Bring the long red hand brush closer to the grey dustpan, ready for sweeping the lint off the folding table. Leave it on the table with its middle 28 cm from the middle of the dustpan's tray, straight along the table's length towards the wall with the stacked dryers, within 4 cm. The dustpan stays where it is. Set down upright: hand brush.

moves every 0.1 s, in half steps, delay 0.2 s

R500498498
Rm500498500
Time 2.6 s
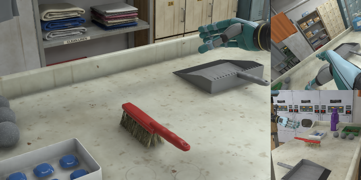C527 R540574464408536518516494598096t515488623i521606624m504606625r487607622l472604602e602476388

Ri498500500m500481499r500489501l500498501
Ri496500500m500456485r500458494l502476507
Ri495500500m502444462r502436467l506446496
Rm502457456r503448447l507438468
Ri498500500m502481468r502476454l504461454
Rm501495486r501496475l502487462
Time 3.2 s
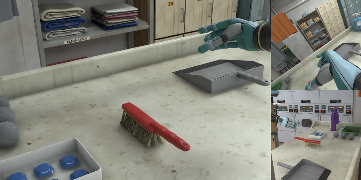C527 R540574464408536517516494598081t515488623i518606624m504563611r488565615l474579609e602476388

Rm500499493r500500493l500501483
Ri499500500m500500495r500500496l501500495
R498498498502498498500t500503501i499496501l501500498
R494500496506494496500t500507501i500493501r500500499
R488502491513490491500t500510501i500490501l500500499
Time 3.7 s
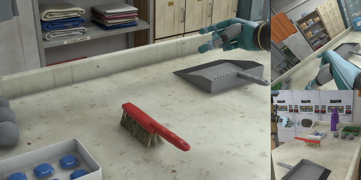C527 R540574464408536517516494598072t515488623i515605624m506544575r490540567l479539561e602476388

R483504489519484487500t500511500i500490500
R479504485525480483500t500510500i500490500
R475506485529476480500t500510500i500490500
R473508481531472478500i500494500
R473510481533470478500t500506500i500495500
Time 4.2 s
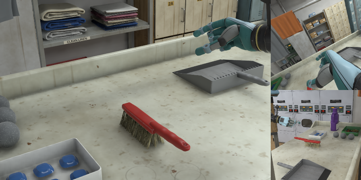C527 R537575463410541513506482598049t515502624i515590625m506544574r490540566l479539560e600477389

R475512479533470478500t500505500i500494500
R475512481533472478500t500516499i501483499m500500497r500501498l500501498
R475514481533472478500t500501500i500500501m501500500r500501500l501500500
R475514481533472478500i500505500m500500501
R475516479533470476500r500500501
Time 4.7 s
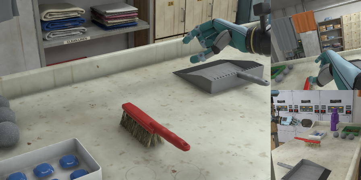C527 R532578459416554506482461591028t515516624i516575625m506544573r490540565l478539559e598478392

R475518477533470476500
R475518479533470476500
R477518479533470478500
R477518479533472478500e480508501
R479520479533472478500
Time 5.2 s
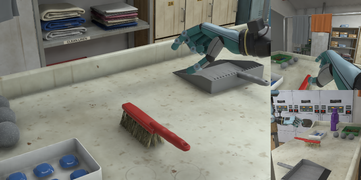C527 R527582455425566504457447573038t515510624i515584625m506544575r490541566l479539560e595480394

R477520481533472476500
R479522481533470476500
R479522481533470476500
R479524481533470478500
R479524481533472478500
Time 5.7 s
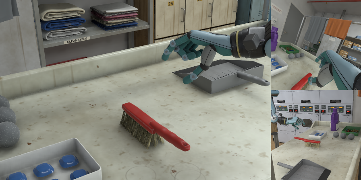C527 R523587451436577507435442549038t515510624i515584625m506544575r490541566l479539560e591481394

R479526481533472476500
R479524483533472476500
R481526483533470476500
R483526483533470476500
R483528485533470478500
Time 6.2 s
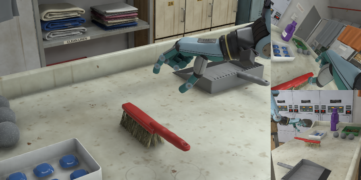C527 R519593448448584514418446521038t515510624i515584625m506544575r490541566l479539560e588482394

R483528487533472478500e474508491
R483530487533472478500e472508491
R481528487533472476500e473508489
R483530489533470476500e474508491
R484530491533470476500
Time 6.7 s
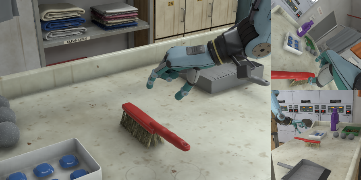C527 R516598446457587523410457494038t515510624i515584625m506544575r490541566l479539560e583484393

R484532495533470476500
R484532497533472478500
R484532499533472478500
R486528501531474480500
R490526501527476479500
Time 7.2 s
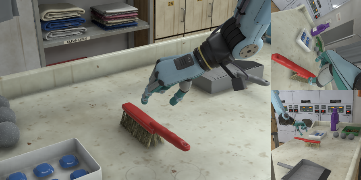C527 R513605445466587536408478468038t515510624i515584625m506544575r490541566l479539560e578486391

R492520504523482483500
R494514504517486487500
R498508502510490493500
R500504502506494496500
hold
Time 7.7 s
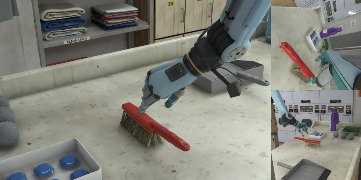C527 R511610447471584547413498450038t515510624i515584625m506544575r490541566l479539560e574488390

hold
R500498498
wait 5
R500496496
hold
hold
R502498498
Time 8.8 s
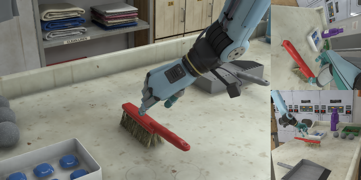C527 R511611447471583548414500449038t515510624i515584625m506544575r490541566l479539560e573488390

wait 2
R494510508
R487522517
R480538529
R478548533e452544531
R478552533
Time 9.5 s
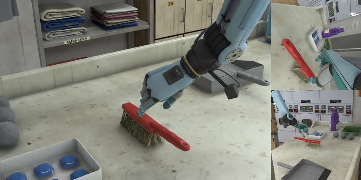C527 R509613448471583548414500449038t515510624i515584625m506544575r490541566l479539560e572490391

R480550529
R485540523
R491530518502498500500
R493516510
hold
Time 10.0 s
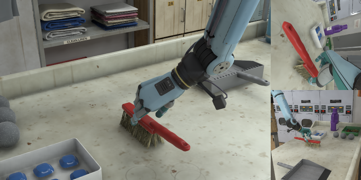C527 R506622454471583548414500449038t515510624i515584625m506544575r490541566l479539560e563498398

R498500500500500500500
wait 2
R502498498
Rt500505500i500496500
Rt500506500i500494500
hold
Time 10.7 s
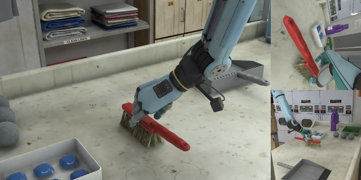C527 R505624456471583548414500448038t515510624i515584625m506544575r490541566l479539560e562500399

Rt500504500i500495500
Rt500503500i500495500
Rt500503500
Rt500503500i500496500
Rt500504500i500496500
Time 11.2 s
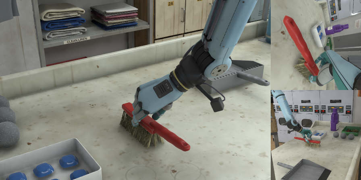C527 R505624456471583548414500448027t515517624i515575625m506544575r490541566l479539560e562500399

Rt500504500i500496500
Rt500504500i500496500
Rt500504500i500496500
Rt500499500i500496500
Rt500504499i500496499m500500499
Rt501512497i501489497m500500497r500500497l500500498
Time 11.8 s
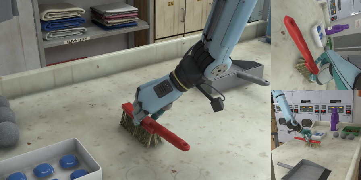C527 R505624456471583548414500448021t515521624i516571625m506544575r490541566l479539560e562500399

Rt501521495i502483495l500500497
Rt501521495i502482495m500500497r500500497
R500490498i502482495m500500497r500500497l501500497
R500480500t502520495m500500497r500500497
R500464504i503481495m500500497l501501498
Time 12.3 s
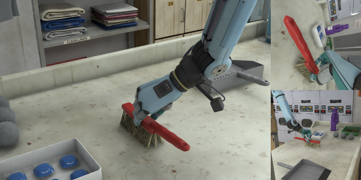C527 R505624456471583548414500448018t515523624i515569625m506544572r490540563l479539557e562500400

R501452510m500500497r500500497l500500498
R501446514
R503454516m500500497r500501497l500500498
R503466514
Rm500500497r500501498l500501498
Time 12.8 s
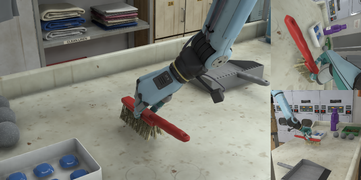C527 R505618457471583548414500448018t516524624i516569625m506544567r490540559l479539554e565497398

R502490504
hold
Rm500501499r499501499l500501499
hold
R500496500
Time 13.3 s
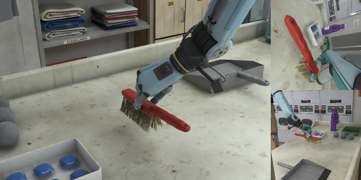C527 R505614459471583548414500448018t516524624i516569625m506544564r490541557l479540552e567495398

R501492514
R502488532
R503486554
R504484570e494522530
R505484588
R504484602
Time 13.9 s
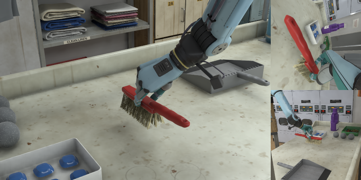C527 R505613464471583548414500448018t516524624i516569625m506545563r490542556l478541551e568496400

R506486616
R507490627
R507492631
R507496631
R509500633
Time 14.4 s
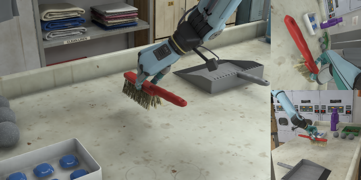C527 R506611485471583548414500448018t516524624i516569625m506545563r490542556l478541551e566503410

R509504631
R509512625
R506518614
R505530596
R504538578
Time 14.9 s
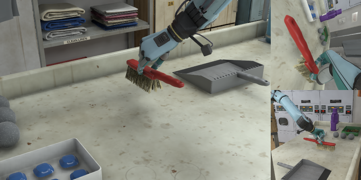C527 R508612512472583547414500448018t516524624i516569625m506545563r490542556l478541551e566519426

R505544552
R504544532
R501538514
R502528506
hold
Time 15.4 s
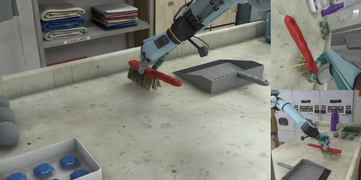C527 R509620528471583547415500448018t516524624i516569625m506545563r490542556l478541551e568535437

R502506498
hold
hold
Rt502515497i501485496r500501500
R500498498t501505499i500495499
Rt500499500i500501500r500499500
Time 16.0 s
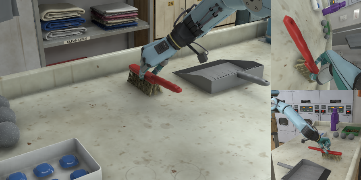C527 R509624529471583548414500448018t515524624i516569625m506545563r490542556l478541551e568538439

Rr500499500
Ri501501500
Rt500499500i500501500
Rt500497500i500503500
Rt500493500i500507500m500499503r500499502l500499501
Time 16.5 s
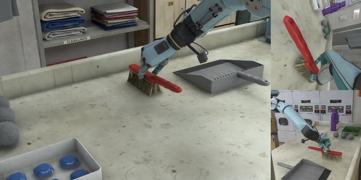C527 R509624529471583548414500448021t515521624i516571625m506545563r490541556l478541551e568538439

Rt500490500i499510500m500499507r500499504l500499503
Ri499510500m500498507l501498506
Ri499506500m500500506r500500506
Rm500500505r500500505
Rr500500504l500500502
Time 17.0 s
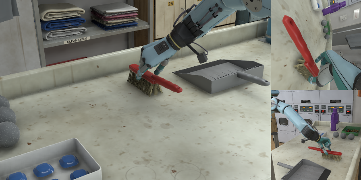C527 R509624529471583548414500448035t515512624i515581626m506543569r490540560l478540554e568538439

Rl500500502
R500494498r500500502
R502482496l500500502
R504466494
R509444486
R513426477
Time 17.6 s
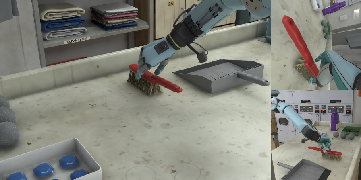C527 R509624529471583548414500448038t515510624i515583626m506543574r490540566l478539559e568538438

R522408461
R531400450
R533406446
R533418446
R528438455
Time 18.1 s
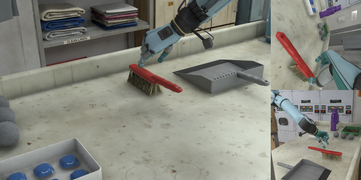C527 R512610524471583548414500448038t515510624i515583626m506543574r490540566l478539560e569525432

R522454465
R511472477
Re497490488
hold
R502496498
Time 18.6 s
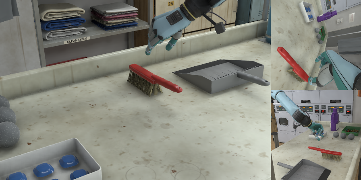C527 R517597515471583548414500448038t515510624i515583626m506543574r490540566l478539560e572512424

hold
hold
hold
hold
hold
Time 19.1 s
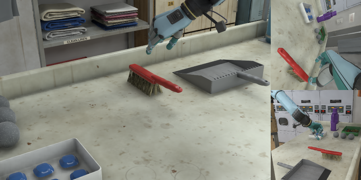C527 R517597515471583548414500448038t515510624i515583626m506543574r490540566l478539560e572511423

hold
hold
hold
hold
hold
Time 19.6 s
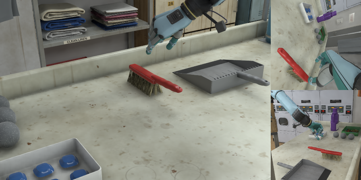C527 R517597515471583548414500448038t515510624i515583626m506543574r490540566l478539560e572511423

done
